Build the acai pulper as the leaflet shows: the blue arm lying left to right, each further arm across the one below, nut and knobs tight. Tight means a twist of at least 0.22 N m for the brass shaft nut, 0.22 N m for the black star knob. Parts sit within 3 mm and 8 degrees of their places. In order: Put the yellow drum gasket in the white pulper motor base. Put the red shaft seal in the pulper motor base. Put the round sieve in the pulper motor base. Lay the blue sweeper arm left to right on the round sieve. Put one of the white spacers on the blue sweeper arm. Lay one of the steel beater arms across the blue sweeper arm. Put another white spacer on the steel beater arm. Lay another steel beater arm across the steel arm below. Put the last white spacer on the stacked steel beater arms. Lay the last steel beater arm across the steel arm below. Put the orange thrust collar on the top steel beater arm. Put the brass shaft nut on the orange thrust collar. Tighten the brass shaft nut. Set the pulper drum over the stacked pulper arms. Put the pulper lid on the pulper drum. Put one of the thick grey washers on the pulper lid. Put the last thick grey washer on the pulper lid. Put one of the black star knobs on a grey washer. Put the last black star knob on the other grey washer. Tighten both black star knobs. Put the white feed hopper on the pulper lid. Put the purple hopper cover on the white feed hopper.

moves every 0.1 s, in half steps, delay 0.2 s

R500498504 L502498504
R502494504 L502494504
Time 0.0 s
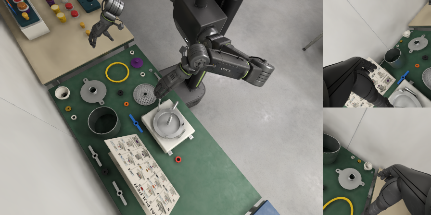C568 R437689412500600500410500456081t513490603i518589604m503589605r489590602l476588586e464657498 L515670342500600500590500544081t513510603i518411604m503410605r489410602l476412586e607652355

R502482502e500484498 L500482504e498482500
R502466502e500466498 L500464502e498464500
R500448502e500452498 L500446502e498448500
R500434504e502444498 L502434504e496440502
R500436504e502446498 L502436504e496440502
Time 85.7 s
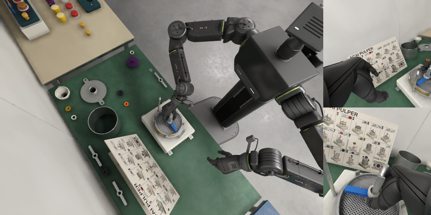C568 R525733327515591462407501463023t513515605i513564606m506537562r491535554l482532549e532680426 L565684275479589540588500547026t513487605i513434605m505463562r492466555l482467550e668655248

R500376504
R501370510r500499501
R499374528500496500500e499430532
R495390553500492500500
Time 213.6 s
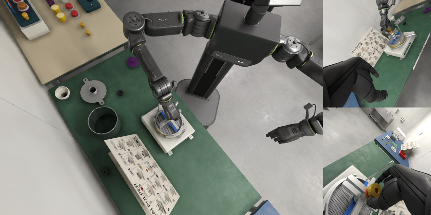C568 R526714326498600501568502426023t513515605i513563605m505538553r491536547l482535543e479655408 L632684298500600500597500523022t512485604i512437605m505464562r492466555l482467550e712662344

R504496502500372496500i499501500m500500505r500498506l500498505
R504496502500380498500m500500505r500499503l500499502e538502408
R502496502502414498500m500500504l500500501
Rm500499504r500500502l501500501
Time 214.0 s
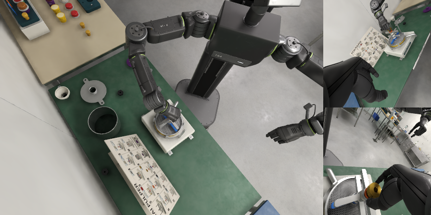C568 R526714326499600499600501492023t513514605i513563605m505537558r492534551l482533547e482658397 L632685298500600500597500523022t512485604i512437605m505464562r492466555l482467550e712662344

hold
R500498504500496502500
Rr500500502l500500501
Rl500500502
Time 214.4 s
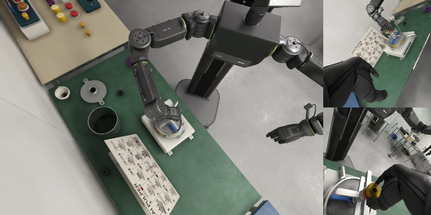C568 R526713326500600500598500520023t513514605i513564605m505536562r492534554l482533548e485658389 L632684298500600500597500523022t512485604i512437605m505464562r492466555l482467550e712662344

R500500502500504500500t500505500i500495500
R500500502500510500500r500500501
R500500502500518500500t500501500
R500498502500530500500i500496500
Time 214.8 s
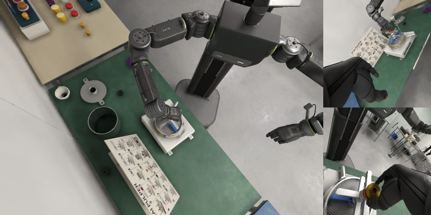C568 R526713326500600500598500518020t513516605i513560605m505536562r492534555l482533550e485658389 L632685298500600500597500523022t512485604i512437605m505464562r492466555l482467550e712662344

R500498502498552500500i500496500e483490538
R500500504498584500500t500502500i500499500
R498500504498608500500t501509499i501494499m500500499r500500499l500500499
R498500504498622498500t502516497i502487497m500500497r500500497l500500498
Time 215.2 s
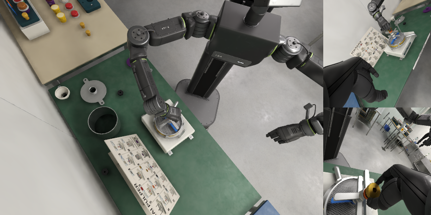C568 R526713326499600500600501498020t512515605i513558605m505536562r492534556l482533550e484658392 L632685298500600500597500523022t512485604i512437605m505464562r492466555l482467550e712662344

R500498504498624498500t503520495i503483495l501500498e482476568
R502496502498624498500m500500497l501500498
R504496504498622498500t503518496i502481494m500500497r500500498l501500498e495484531
R504496504496624498500t504518496r500500498
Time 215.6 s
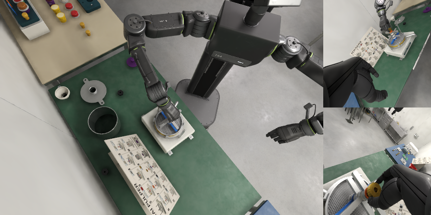C568 R526714326498600501568502427016t511518604i514558605m506536559r492534553l483533548e479653407 L632684298500600500597500523022t512485604i512437605m505464562r492466555l482467550e712662344

R504496502496626500500t505518496m500500497r500500498l500500498
R502496502494628501500t507518495r500500498l500500498
R502496500494630501500e520492430
R504496502496630500500m500500498r500500498l500501498e534472407
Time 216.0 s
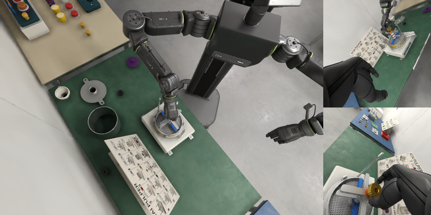C568 R526714326500600502502502400016t510519604i513558605m506536556r492534551l482533546e479653407 L632684298500600500597500523022t512485604i512437605m505464562r492466555l482467550e712662344

R504494500496610502500e544452404
R504494500496570504500
R504494500498532504500t506517496m500501499r500501499l500501499
hold
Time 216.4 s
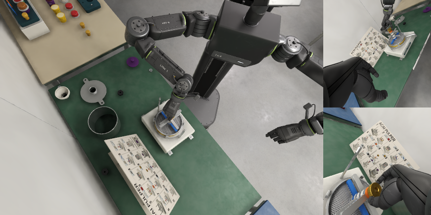C568 R526714326500600500442500419016t511519604i513559605m506536554r492534549l482534544e484648394 L632685298500600500597500523022t512485604i512437605m505464562r492466555l482467550e712662344

hold
R502496502
R502498502500500500500m500501499r500501499
hold
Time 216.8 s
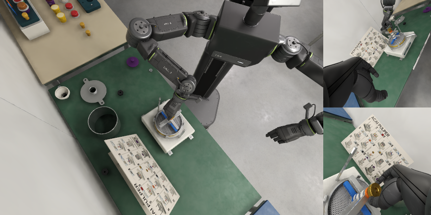C568 R526714326500600500438500421017t511519604i513559605m506537553r492534548l482535543e485647392 L632684298500600500597500523022t512485604i512437605m505464562r492466555l482467550e712662344

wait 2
R504496500500496502500t506516496i502483495r499501500
R504496500500490502500t503507499i501492498e502490500
R504496500500478502500t499500500i500501500r500499500
R504496500500462500500t500499500r501499500
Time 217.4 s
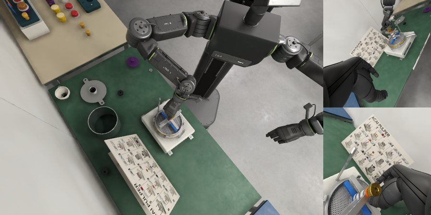C568 R526714326500600500440500420018t512519604i512559605m506538552r491536547l482535543e485647393 L632684298500600500597500523022t512485604i512437605m505464562r492466555l482467550e712662344

R502498502500432500500t500498500i501501500
R500498502500404500500t500498500i500501500e472508573
R498500504500382500500t500496500i500504500
R496498504500374500500i500503500e478524566
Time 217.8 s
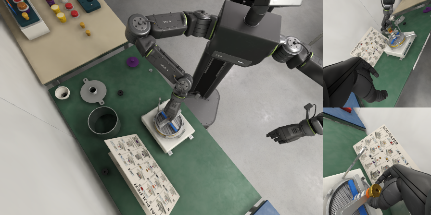C568 R527714326500600500463500407020t511517604i513561605m506538552r492535547l482535543e483647397 L633685298500600500597500523022t512485604i512437605m505464562r492466555l482467550e713662344

R498498502500376498500t500498500m500499502r500500501l500500501
R498496500498380498500t501500500m500498506l501498502
R498496498498380496500t501501500m500499507r499499505l500499504
R500496498498380496500m500499506r499499504l500499503
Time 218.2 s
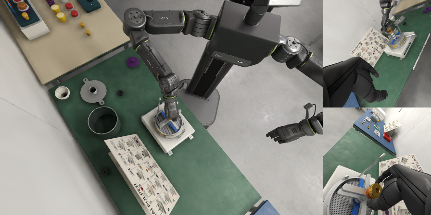C568 R527714327499600502533502406025t511513604i513564606m506538553r492535548l482535543e479650408 L632684298500600500597500523022t512485604i512437605m505464562r492466555l482467550e712662344

R502496498498376496500m500500504e511522447
R502496500500374496500m500500503r500500502l500500503
R502496500500372496500
R504498502502372498500r500500502l500500501e538518404
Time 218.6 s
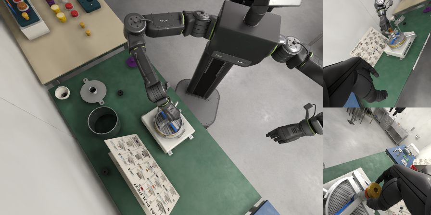C568 R526714326498600500587502450023t512514604i513564606m506536561r492534552l482533547e480653405 L632684298500600500597500523022t512485604i512437605m505464562r492466555l482467550e712662344

R504498502502400498500r500500502l500500501
R504498502502442498500
hold
Rr500500501l501500501
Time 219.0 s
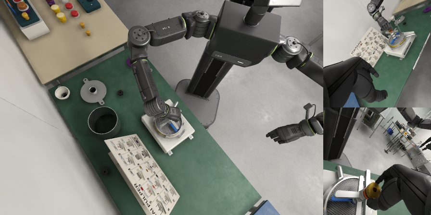C568 R527714326500600499598500518023t512514604i513564606m506537562r492534555l482533549e485656389 L632685298500600500597500523022t512485604i512437605m505464562r492466555l482467550e712662344

hold
hold
hold
hold
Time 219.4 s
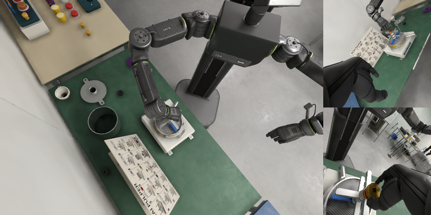C568 R527713326500600500598500520023t512514604i513564606m506537562r492534555l482533550e486656388 L632684298500600500597500523022t512485604i512437605m505464562r492466555l482467550e712662344

R498500504
R499500506
hold
hold
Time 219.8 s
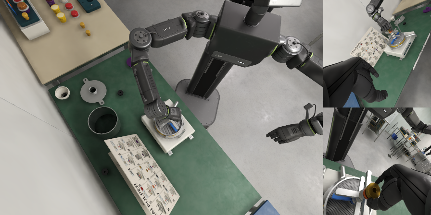C568 R526714326500600500598500520023t512514604i513564606m506537562r492534556l482533550e486657389 L632684298500600500597500523022t512485604i512437605m505464562r492466555l482467550e712662344

hold
R500500502500506500500t501504500i500496500
R500500502498512500500t501505500i500495500
R498498502498524500500i500495500
R498498502500538500500t501500500i500494500e488490527
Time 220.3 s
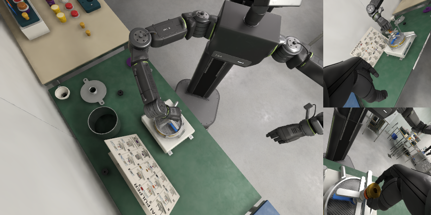C568 R526714326500600500598500519023t512515604i513563606m506537562r492534556l482533550e486657389 L632684298500600500597500523022t512485604i512437605m505464562r492466555l482467550e712662344

R500498504500568500500t501501500i500498500
R500498504500598500500t501508499i501492498r500500499l500500499
R500498504498618500500t501516497i501486496m500500497r500500497l500500498
R498498502498624500500t501520495i502482494e480476570
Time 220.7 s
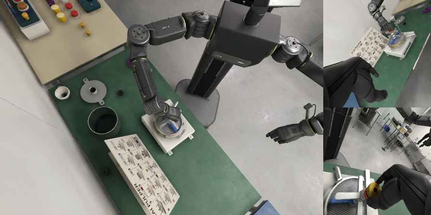C568 R526714326499600500600501498020t512515605i513559606m506537562r492534556l482533550e483655394 L632685298500600500597500523022t512485604i512437605m505464562r492466555l482467550e712662344

R500498502496622498500l501500498
R502498502496620498500t503518495i503481494m500500497r500500498l501500498e492476543
R502498504498620498500r500500498e494504525
R502496502498622498500m500500497r500500498l500500498
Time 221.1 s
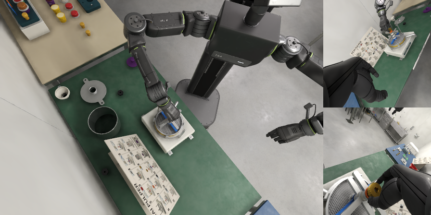C568 R526714326498600501575502434016t512519604i512559605m506537559r492534553l482533548e480652406 L633684298500600500597500523022t512485604i512437605m505464562r492466555l482467550e712662344

R500496502496626498500
R502496500494628501500m500500497r500500498l500500498
R502496500494630503500e525486419
R502496500496626502500e543456398
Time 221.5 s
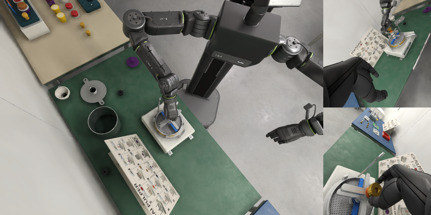C568 R526714327500600502514502401016t511520604i513559605m506537556r492534551l482533546e479652408 L632685298500600500597500523022t512485604i512437605m505464562r492466555l482467550e712662344

R502496502496596502500m500501498r500501498l500501499e542450414
hold
hold
R500494502500506502500
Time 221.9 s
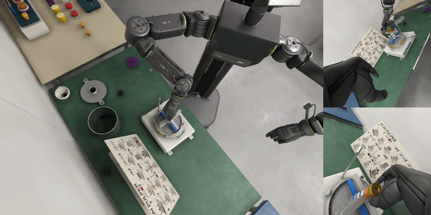C568 R526714326501600500442500418016t510519604i512559605m506537553r492534549l482534544e485647393 L632685298500600500597500523022t512485604i512437605m505464562r492466555l482467550e712662344

Rt506516496r499501499l500501499
hold
R502496502t502510498i501488497
R502496502500496500500t499502500i500498500r501499500l500499501
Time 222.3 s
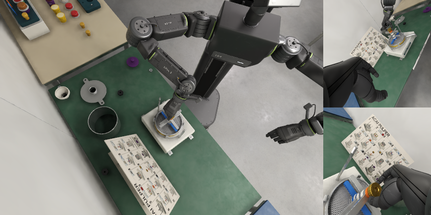C568 R526714326500600500438500421017t512519604i513559605m506538553r492535547l482535543e486646392 L632684298500600500597500523022t512485604i512437605m505464562r492466555l482467550e712662344

R502496502500488500500t499499500i500501500r501499501l500499501
R502498502500474500500t499499500i500501500
R500498502500454500500t500498500i501502500
R500500502500422500500t500498500i501502500e475510558
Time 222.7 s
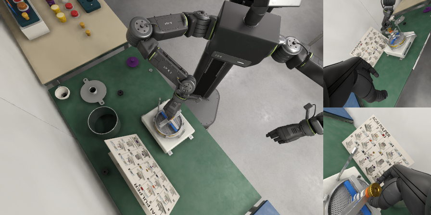C568 R526714326500600500441500419019t511518604i512561606m506538553r492534548l482534544e485646394 L632684298500600500597500523022t512485604i512437605m505464562r492466555l482467550e712662344

R498500504500396500500t500497500i501502500
R498500504500378500500i500502500m500500501e473520577
R498500504500374500500m500499502r500500501l500500501
R498498502498376498500t501500500m500499506r500500503l500500502
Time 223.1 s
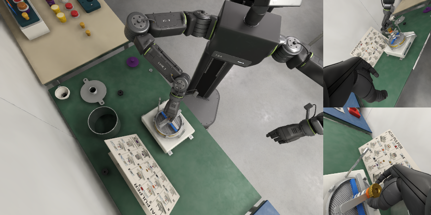C568 R527714326499600501475501403022t511516604i513563606m506538553r492534548l482534544e482647401 L633684298500600500597500523022t512485604i512437605m505464562r492466555l482467550e712662344

R498496498498380496500m500499506l500499503e495522509
R498496496498380496500m500499506r499500505
R500496498500376496500t501500500m500500504l500500501
R502496500500372496500r500500504l501500501
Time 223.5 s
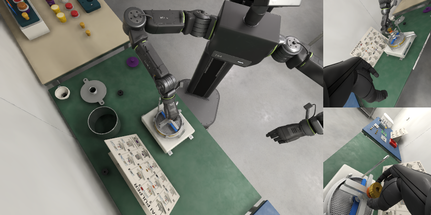C568 R526714327498600501547502411023t511515604i513564606m506536558r492534550l481534546e479650409 L632684298500600500597500523022t512485604i512437605m505464562r492466555l482467550e712662344

R504496502500370496500m500501502r500500502l501500501
R504498502500370496500e532512411
R504498502502380496500l500500501
R504496502502418498500l500500501
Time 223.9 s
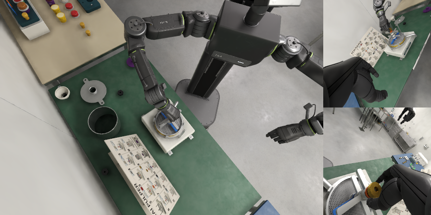C568 R526714326498600500597502475023t512515604i513564606m506537562r492534555l482533548e482656397 L632684298500600500597500523022t512485604i512437605m505464562r492466555l482467550e712662344

R502496502502458500500l500500501
Rl500500501
Rl500500501
R500500504
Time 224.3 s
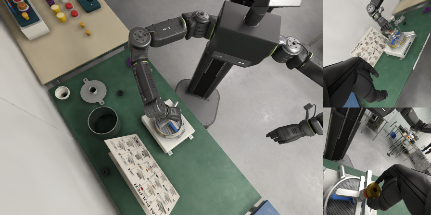C568 R526714326500600500598500520023t512515604i513564606m506537562r492534555l482533549e486657389 L633685298500600500597500523022t512485604i512437605m505464562r492466555l482467550e712662344

R500500502500500500500i500498500
R500500502500504500500t500505500i500494500
R500500502500510500500
R500498504500520500500i500494500
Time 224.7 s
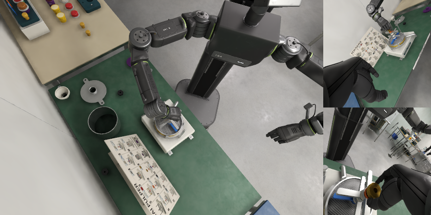C568 R526714326499600500598501520023t512515604i513564606m506537562r492534555l482533549e486657389 L632684298500600500597500523022t512485604i512437605m505464562r492466555l482467550e712662344

R500498504500530500500t501501500i500497500
R500500504498556500500t502508499i501491498m500500499r500500499e482490542
R500500504498586500500t503516497i502485496m500500497r500500497l500500498
R500498504498610500500t503520495i502482494l501500498
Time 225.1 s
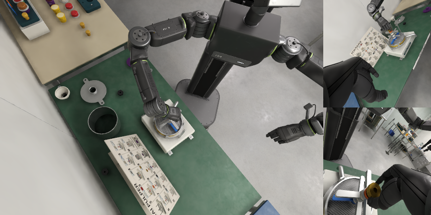C568 R526714326499600500600501508020t511516605i513559606m506537562r492534555l482533549e484656393 L632684298500600500597500523022t512485604i512437605m505464562r492466555l482467550e712662344

R498498504498622498500m500500497e477478576
R500498502498624498500t504520495i503481494m500500497r500500498l501501498
R500498502498622498500r500500498l500500498
R502498504498620498500t503518495m500500497r500500498e493496533
